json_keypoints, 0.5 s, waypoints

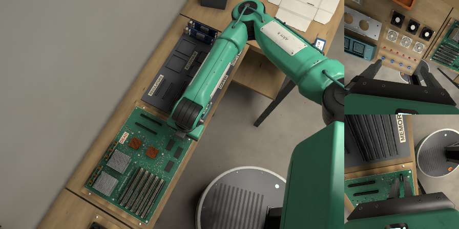R 436 -181 35, 0 0 -100, -97 22 0, 12. L 511 333 224, 0 0 -100, 0 -100 0, 110. Base. Camera 399 97 981, 10 -33 -94, -96 -27 0
{"right": {"points": [436.0, -180.1, 154.6, 452.0, -184.1, 34.6, 420.9, -176.9, 34.5]}, "left": {"points": [510.8, 333.5, 344.0, 510.6, 268.4, 224.1, 510.5, 398.4, 224.0]}, "base": [0.0, 0.0, 0.000]}

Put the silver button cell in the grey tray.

{"right": {"points": [436.1, -180.2, 144.6, 452.0, -184.1, 24.6, 420.9, -177.0, 24.5]}, "left": {"points": [510.6, 333.3, 344.2, 510.5, 268.3, 224.2, 510.4, 398.3, 224.2]}}
